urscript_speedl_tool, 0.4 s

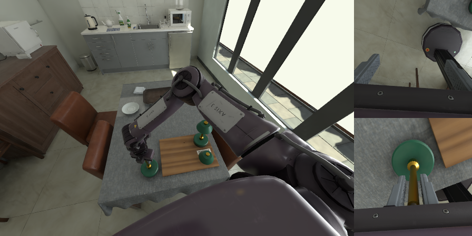R -173 670 261, 0 100 0, 98 0 -18, 23. L -475 230 -44, 0 100 0, 90 0 43, 110. Base. Head -26 49. Camera 807, 0 75 66, 100 0 0

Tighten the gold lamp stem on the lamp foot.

speedl(in_tool([0.000, 0.001, -0.001, 0.00, 0.00, -0.02]), a=5) # right
rq_move(254) # right
speedl(in_tool([0.001, 0.001, 0.000, 0.00, 0.00, 0.00]), a=5) # left
rq_move(0) # left
set_base([0.000, 0.000, 0.000])
set_head([0.00, 0.00])
